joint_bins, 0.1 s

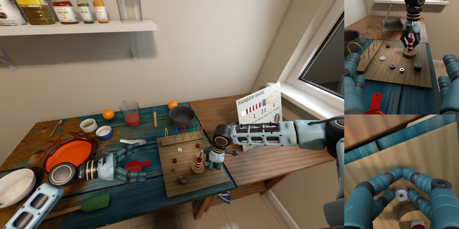R joints 94 62 -124 110 80 -60 -110, 414 -286 785, 0 0 -100, -94 33 0, 0, tips 19 -5 131, 19 7 131, -19 16 131, -19 -17 131. L joints 7 42 -23 115 105 -54 25, 416 48 937, 14 -96 -26, -99 -15 0, 112, tips 19 66 131, 19 -66 131, -19 -66 131, -19 66 131. Torso joints 679. Base. Camera 136 -19 1388, 74 -17 -65, -22 -97 0

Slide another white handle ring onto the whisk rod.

131 131 130 131 130 124 129 0 128 128 128 128 128 128 128 128 128 128 128 128 128 128 128 128 128 128 128 255 128 128 128 128 128 128 128 128 128 128 128 128 128 128 128 128
